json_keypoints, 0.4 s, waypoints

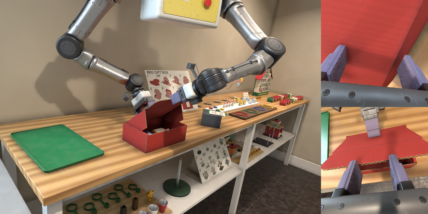R -150 46 1086, 79 24 -57, 29 -96 0, 50. L 15 96 967, -65 -21 -73, 70 21 -68, 92. Base. Camera -892 542 1281, 84 -47 -26, -46 -88 11
{"right": {"points": [-244.0, 17.8, 1154.5, -159.7, 79.6, 1086.0, -139.6, 12.5, 1086.0]}, "left": {"points": [93.3, 121.6, 1054.6, 54.2, 108.1, 928.9, -23.8, 84.5, 1005.2]}, "base": [0.0, 0.0, 0.000]}

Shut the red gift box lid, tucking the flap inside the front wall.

{"right": {"points": [-248.0, 16.0, 1124.3, -160.8, 79.3, 1060.8, -140.6, 12.2, 1060.5]}, "left": {"points": [91.2, 120.1, 1055.3, 53.2, 108.3, 929.0, -25.8, 84.5, 1004.5]}, "base": [0.0, 0.1, 0.000]}
